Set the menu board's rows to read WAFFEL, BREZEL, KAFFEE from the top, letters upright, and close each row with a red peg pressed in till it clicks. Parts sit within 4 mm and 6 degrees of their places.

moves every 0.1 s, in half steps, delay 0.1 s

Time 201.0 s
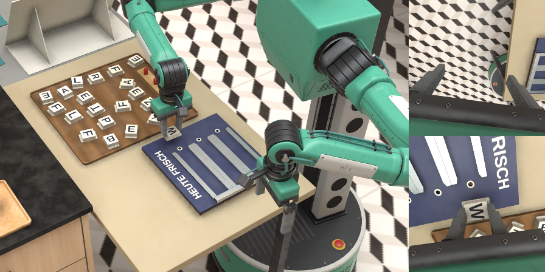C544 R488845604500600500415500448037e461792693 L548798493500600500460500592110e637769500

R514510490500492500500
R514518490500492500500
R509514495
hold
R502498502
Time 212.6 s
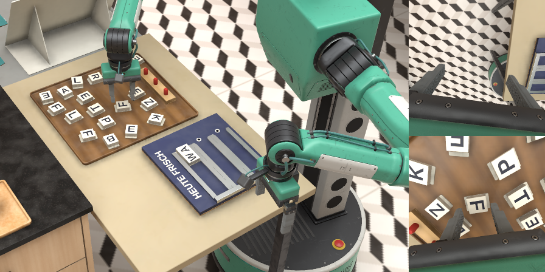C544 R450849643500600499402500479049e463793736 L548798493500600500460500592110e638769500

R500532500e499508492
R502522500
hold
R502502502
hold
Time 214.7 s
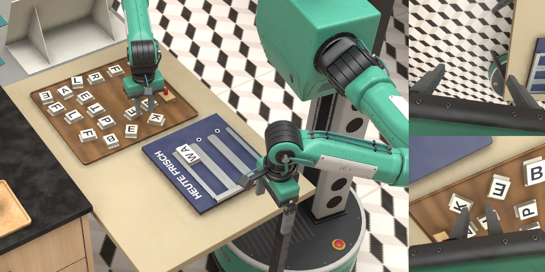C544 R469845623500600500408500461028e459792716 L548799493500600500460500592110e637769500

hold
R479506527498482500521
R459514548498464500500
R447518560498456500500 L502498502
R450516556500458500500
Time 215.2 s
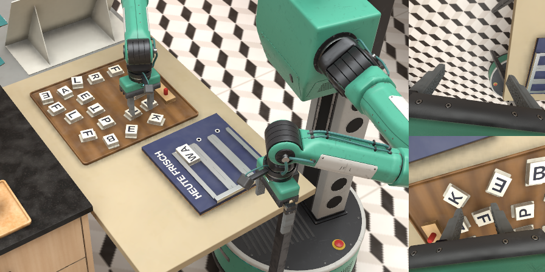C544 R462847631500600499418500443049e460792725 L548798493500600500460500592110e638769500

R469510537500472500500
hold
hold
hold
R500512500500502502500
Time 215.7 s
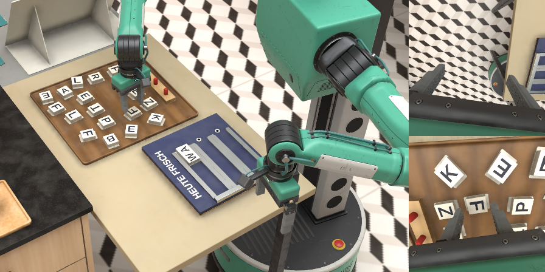C544 R458849635501600499425500433049e461792729 L548799493500600500460500592110e638769500

R500526500502502502500
R502530502
R502522502
hold
R502502502
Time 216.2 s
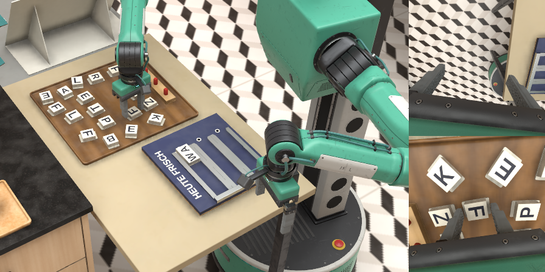C544 R458855635500600500425500434049e461795728 L548799493500600500460500592110e638769500

R502498502498500500479
hold
hold
hold
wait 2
R502472502
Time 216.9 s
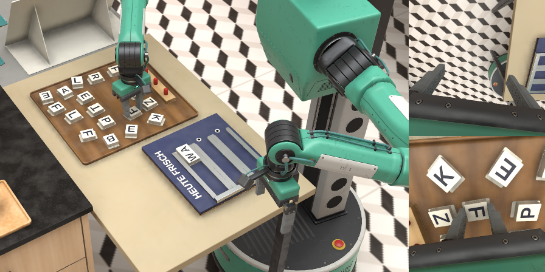C544 R458855635500600499425499434037e462795729 L548799493500600500460500592110e638769500

R502448500
R512448490
R529468474502502500500
R551482450502506500500
R573490427500508500500
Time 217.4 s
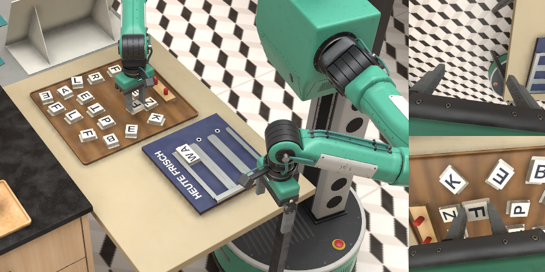C544 R464845629500600500423500436037e460791722 L548798493500600500460500592110e638769500

R585496415500508500500
R589498416500508500500
R587500415498508500500
R582504421498508500500e511504400
R563510440498506500500
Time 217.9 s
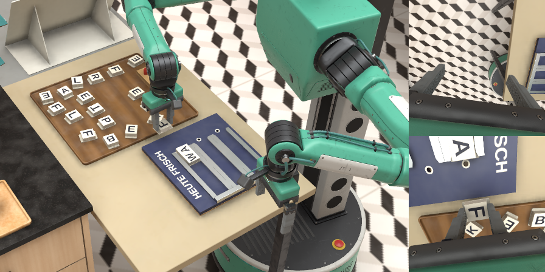C544 R486845606500600500419500442037e461793696 L548799493500600500460500592110e637769500

R541514462498504500500
R519510485
hold
hold
hold
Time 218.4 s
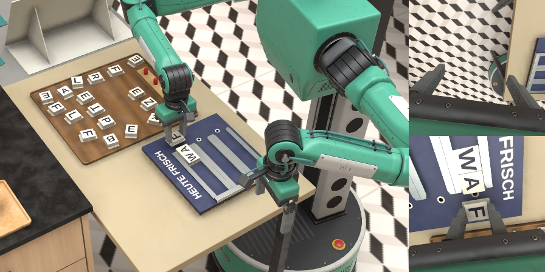C544 R491847601500600499418500443037e462794690 L548798493500600500460500592110e637769500

R500508502
R500518500
R505520497
R508512491
R513504484
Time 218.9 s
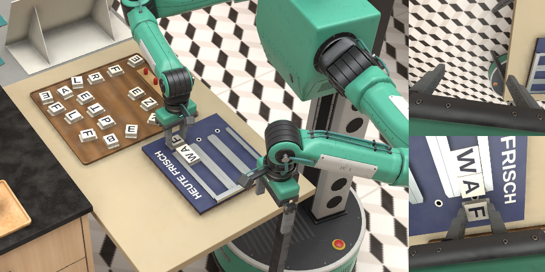C544 R492851600500600499418500443037e462796688 L548798493500600500460500592110e638769500

R520500475
R526500468
R526500466
R520500475
R513500484500500500512
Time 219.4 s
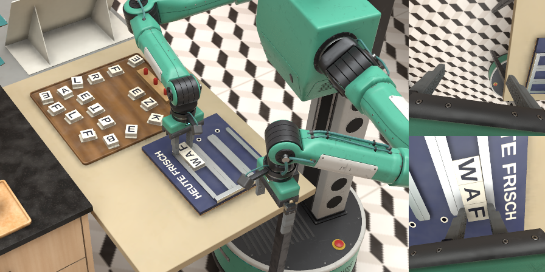C544 R498851592500600500418500443037e465797680 L548799493500600500460500592110e637769500

hold
R502498500
hold
hold
R502498502
hold
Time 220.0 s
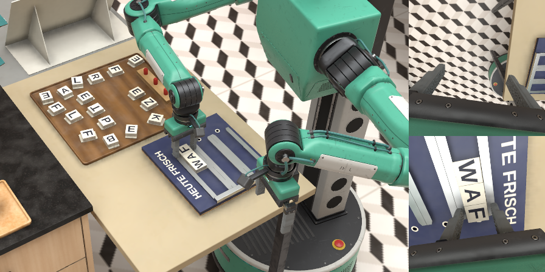C544 R498851591500600500418500443049e465797678 L548799493500600500460500592110e637769500

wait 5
R501484504
R499472504500502500500
R491476505500512500500
R478488509500528500500
R457494513500558500500
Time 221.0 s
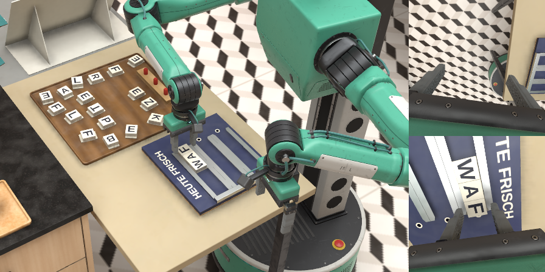C544 R496847591500600500413500451049e465795680 L548799493500600500460500592110e637769500

R440496518500582500500
R432498521500594500500
R432498521500594500500
R432498521500596500500
R432498521500596500500
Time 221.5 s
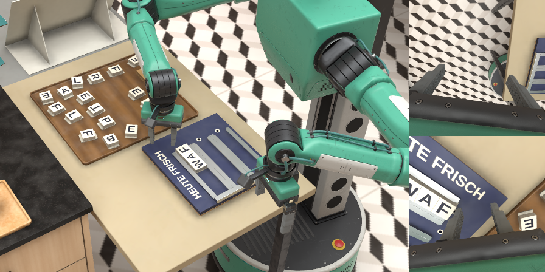C544 R479847596500600499405501531049e462796688 L548799493500600500460500592110e637769500

R432500521500596500500
R432500521500594500500
R432498521502594500500
R432498521502596500500
R434498519500594500500
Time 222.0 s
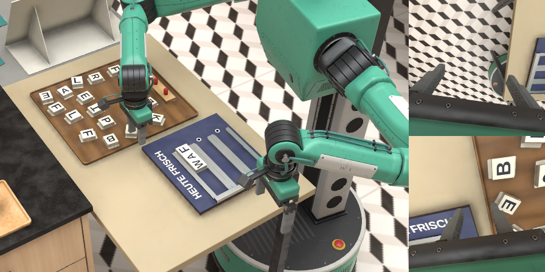C544 R460847601501600500463500593049e462798694 L548798493500600500460500592110e638769500

R432498521500594500500
R430498521500594500500
R432498519500596502500
R432500519500596502500
R432498521500596500500
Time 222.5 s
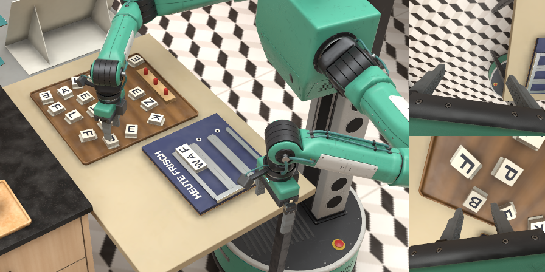C544 R442847606500600499548501588049e461799698 L548799493500600500460500592110e638769500

R432498521500594500500
R434500519500590500500
R451504516500568500500
R472508511500542500500
R487506506500520502500
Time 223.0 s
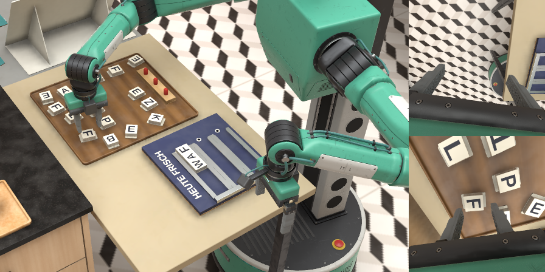C544 R427848610501600499593500537049e461800697 L548799493500600500460500592110e638769500

hold
hold
hold
R502514500500500500500
R502528500
R502532500
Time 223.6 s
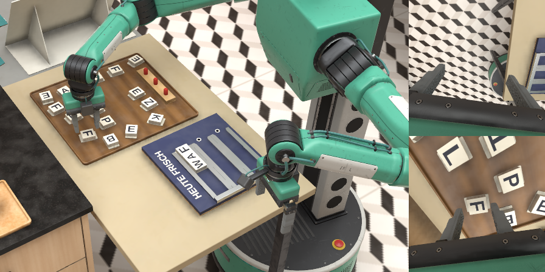C544 R427851610500600499594500535049e462801697 L548798493500600500460500592110e638769500

R500522502
R502512502
hold
hold
R500498502500500500479
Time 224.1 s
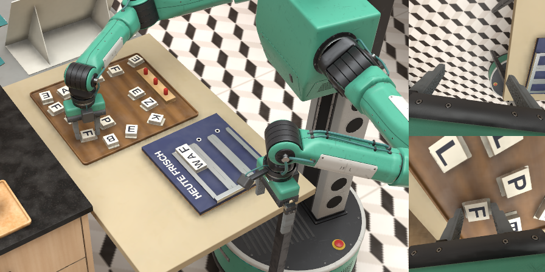C544 R427855610500600499594500535049e462803697 L548798493500600500460500592110e638769500

hold
R502498502
hold
hold
hold
R502470502
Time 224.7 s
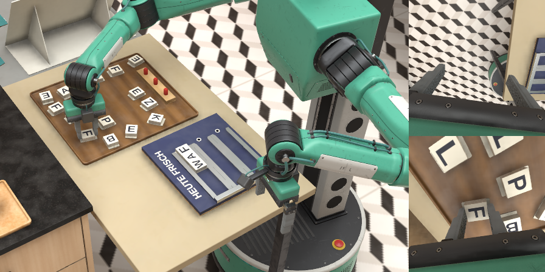C544 R427855610500600499594500535037e462803697 L548799493500600500460500592110e638769500

R502448502500498500500
R510446502500486500500
R522464502500470500500
R539478496500444500500
R554490495500420500500
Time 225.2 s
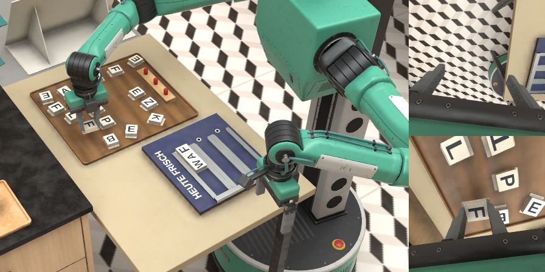C544 R431845609500600499583500555037e461798698 L548799493500600500460500592110e638769500

R564496495500408500500
R564496495500406500500
R564498495500404500500
R564498495500406500500
R564498495500406500500
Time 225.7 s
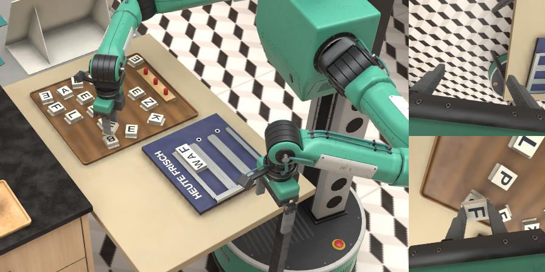C544 R447845607500600500512500599037e461797699 L548799493500600500460500592110e638769500

R564498495500406500500
R564498495498404500500
R564498495498404500500
R564498495500406500500
R566498495500406500500
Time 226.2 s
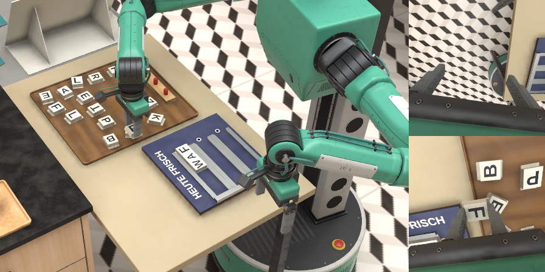C544 R464845605499600499431500573037e461796698 L548798493500600500460500592110e638769500

R564498495500406500500
R564498495500406500500
R564498495500406500500
R564498495500404500500
R564500495500404500500
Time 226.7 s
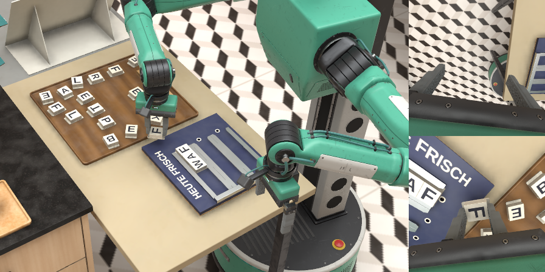C544 R481845603499600499400499494037e461794694 L548799493500600500460500592110e638769500

R562502494500410498500
R547510496500432498500
R529516499500456500500
R514512502498478500500
hold
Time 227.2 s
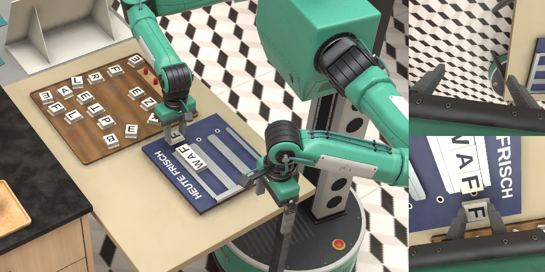C544 R491847601500600499418499443037e462795690 L548799493500600500460500592110e637769500

hold
hold
R502510498
R503520496
R505520495
R507512493
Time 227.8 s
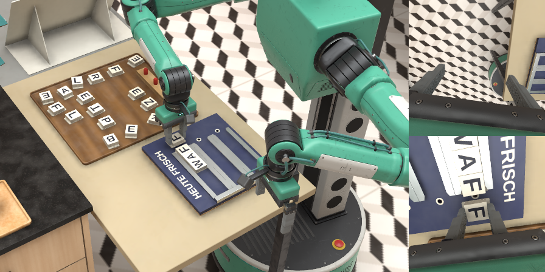C544 R491850600500600499418500443037e462797689 L548799493500600500460500592110e637769500

R513504484
R518500475
R526498468
R526498468
R521498473
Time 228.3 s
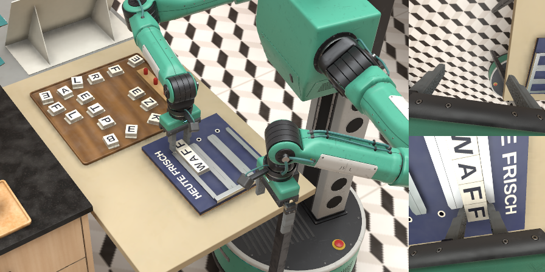C544 R496851594500600499418500443037e465797681 L548799493500600500460500592110e637769500

R513498484500500500512
R507498495
R502498500
hold
hold
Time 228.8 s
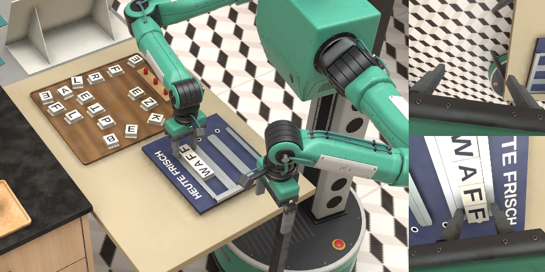C544 R498851591500600499418500443049e466797678 L548798493500600500460500592110e637769500

hold
R502484502
R499470504500502500500
R493474507500512500500
R484486513500528500500
R468494523500554500500
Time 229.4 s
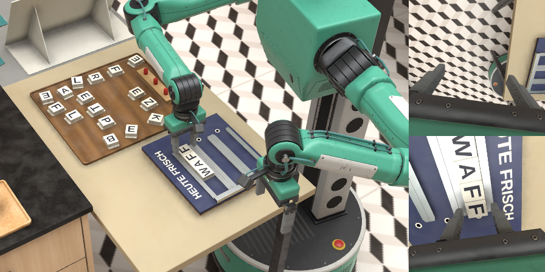C544 R497847591500600499414500448049e465795680 L548799493500600500460500592110e637769500

R452496532500576500500
R445498537500586500500
R445500537500590500500
R445500537500590500500
R445498537500590500500
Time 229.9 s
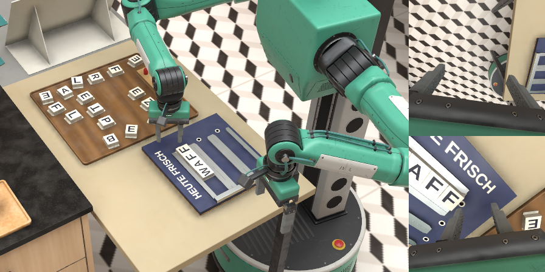C544 R484847599500600499402500518049e462797692 L548798493500600500460500592110e637769500

R445498537500590500500
R445498535500590500500
R445498535500588500500
R445498537502588500500
R445500537502588500500
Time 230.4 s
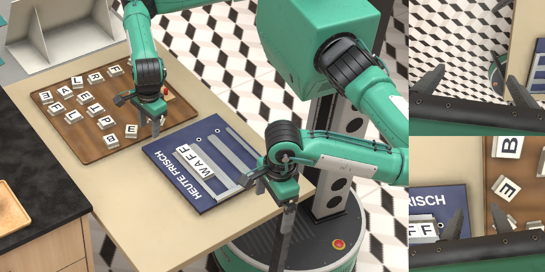C544 R469847609500600499446501584049e461799703 L548798493500600500460500592110e638769500

R447502536500586500500
R459506528500566500500
R477508516500540500500
R490506509500518500500
R497500504500506500500
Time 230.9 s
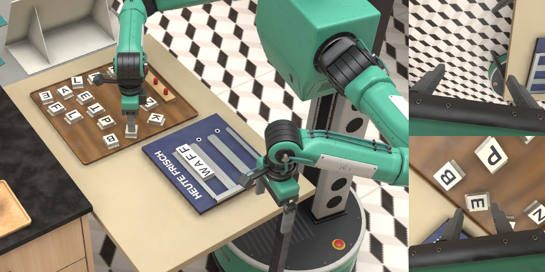C544 R458848615500600499502501600049e461801709 L548798493500600500460500592110e638769500

hold
R502498502
R502502502
R502514502
R502528502500502500500
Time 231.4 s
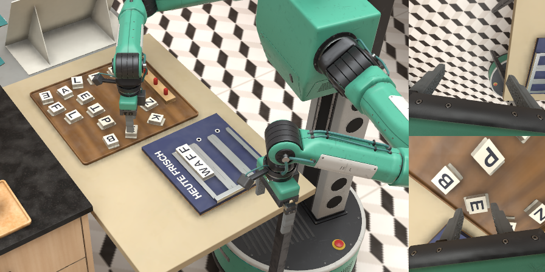C544 R458850615500600499503501600049e461802709 L548799493500600500460500592110e638769500

R502528502
R502522502
R502512502
hold
hold
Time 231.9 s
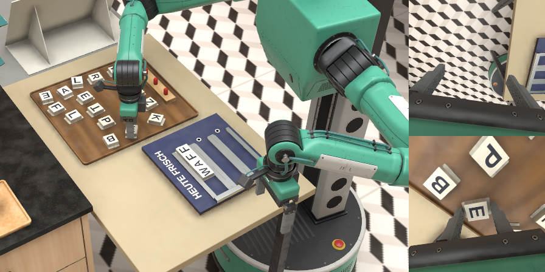C544 R458855615501600500504500600049e462805709 L548798493500600500460500592110e638769500

R502496502500500502479
hold
hold
hold
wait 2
R500472502
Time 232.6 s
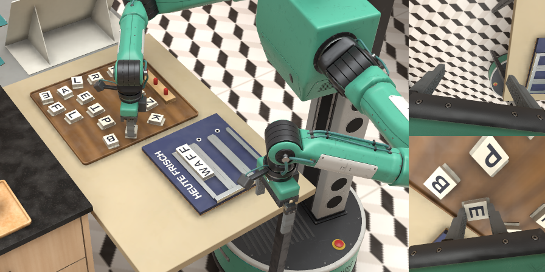C544 R458855615500600500504500600037e462804709 L548799493500600500460500592110e638769500

R502450502498498500500
R506448499498488500500
R515464496500472500500
R530478491500446500500
R541490487500424500500
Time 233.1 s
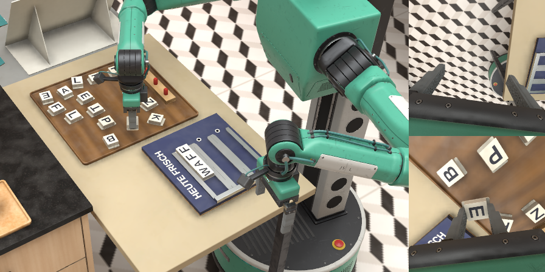C544 R462845614500600499482501598037e461799708 L548799493500600500460500592110e638769500

R545496483500412500500
R548498482500410500500
R548498482500412500500
R547498484500412500500
R547498484498408500500
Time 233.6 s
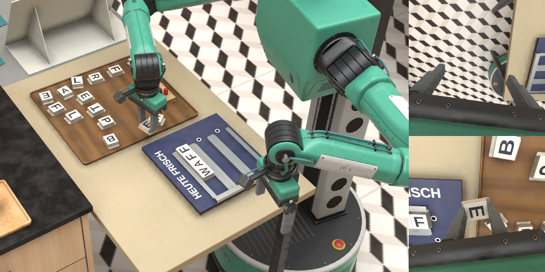C544 R474845609500600500416500555037e461797701 L548799493500600500460500592110e638769500

R547498484498410500500
R547498484500410500500
R548498482500410500500
R546500481498410500500
R545504483498414500500
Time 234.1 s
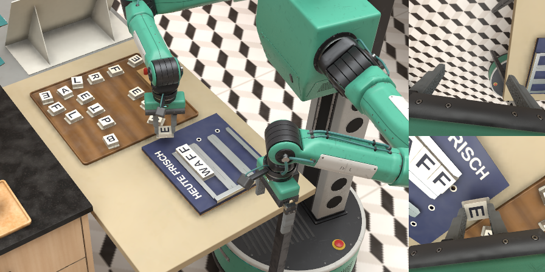C544 R486845603500600499403500474037e461795694 L548799493500600500460500592110e638769500

R534510490500436500500
R521514493500460500500
R510510500500480500500
hold
hold
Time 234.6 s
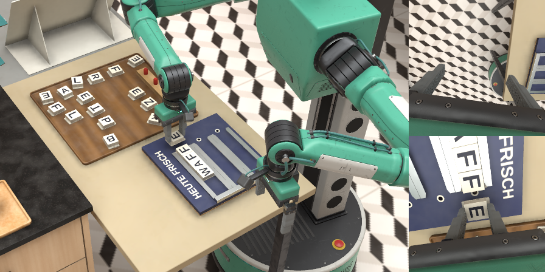C544 R491847602500600500418500443037e462796690 L548798493500600500460500592110e637769500

hold
R502510500498500500500
R504522499498498500500
R505520497
R508510491
R515504484
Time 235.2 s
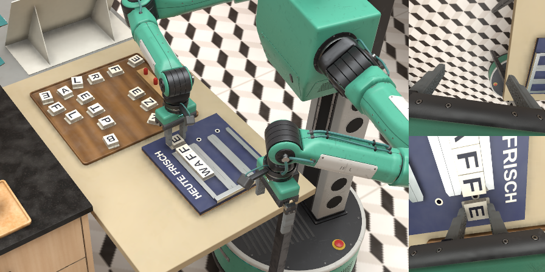C544 R492851600500600499418500442037e463798689 L548799493500600500460500592110e637769500

R520502475
R525502470
R526500466
R523500473
R515500484500500500512
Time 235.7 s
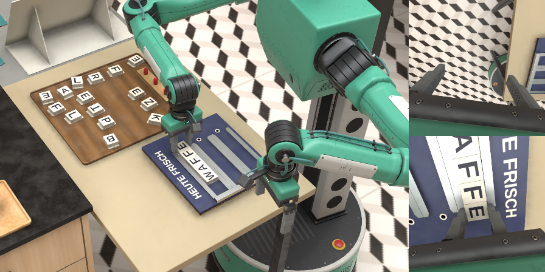C544 R497851593500600499418500442037e465798680 L548799493500600500460500592110e637769500

R509500495
hold
hold
hold
hold
R500482502
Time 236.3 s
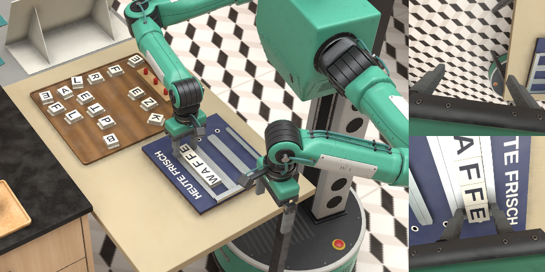C544 R499852591500600499418500442049e466798679 L548798493500600500460500592110e637769500

R498470502500502502500
R488474508500512502500
R473486516500528500500
R445494527500558500500
R421496537500582500500
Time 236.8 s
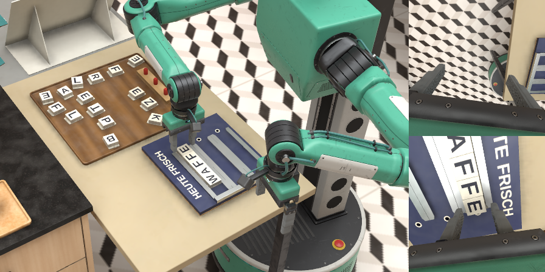C544 R494847593500600499411499455049e464796683 L548799493500600500460500592110e637769500

R410498544500594500500
R409498546500596500500
R410500544500598500500
R410498544500596500500
R410498544500596500500
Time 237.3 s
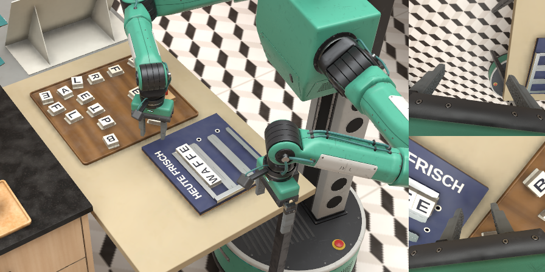C544 R470847604500600499408500540049e461798698 L548798493500600500460500592110e638769500

R408498543500596500500
R408500543500596500500
R410500544500596500500
R410498544500596500500
R410498544500596500500
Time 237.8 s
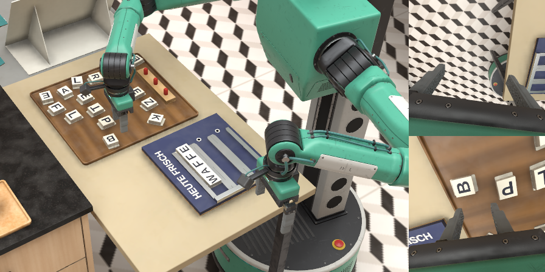C544 R446847615501600499473501596049e460799708 L548799493500600500460500592110e638769500

R410498544502596500500
R408498543502596500500
R410498544500596502500
R412500542500592502500
R434506533500570500500
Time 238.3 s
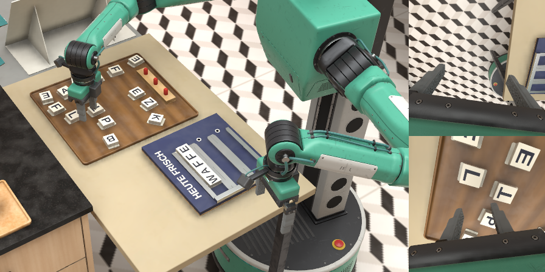C544 R421847626501600499558500582049e460799711 L548799493500600500460500592110e638769500

R460508522500544500500
R482506511500520502500
hold
hold
R502498502500500500500
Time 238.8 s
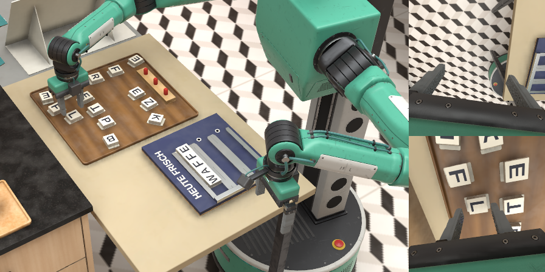C544 R413849630500600499578500563049e460799711 L548799493500600500460500592110e638769500

R502502502
R504514501
R504528501
R504530503
R502522502
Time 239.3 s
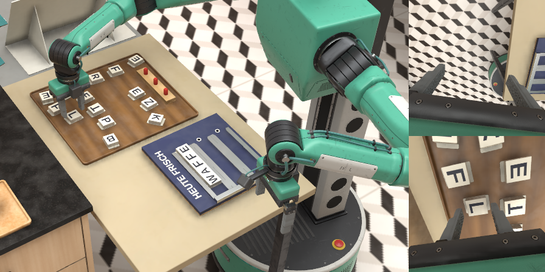C544 R414853630501600499578500562049e461801711 L548799493500600500460500592110e638769500

R500510502
hold
R502498502
R502498502500500500479
R502498502
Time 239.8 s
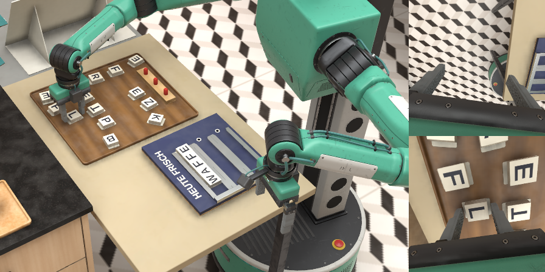C544 R414855630500600499578500562048e461802711 L548799493500600500460500592110e638769500

hold
hold
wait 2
R502472502
R504448503
R512446498500488502500
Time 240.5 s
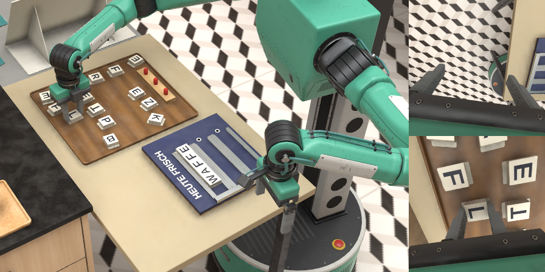C544 R414851630500600499578500562037e461799711 L548799493500600500460500592110e638769500

R527464494500470500500
R551478484500442500500
R573490476500418500500
R586496472500406500500
R586498472500404500500
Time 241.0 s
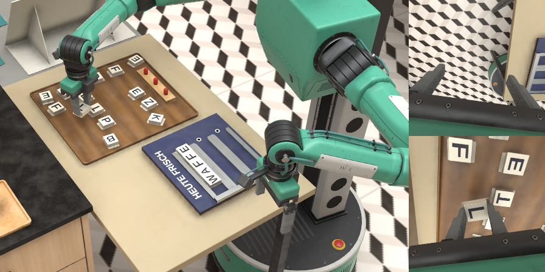C544 R426845625500600499540501592037e460798712 L548799493500600500460500592110e638769500

R586498472500404500500
R586498470500404500500
R586498472500406500500
R584500473498406498500
R584498472498404498500
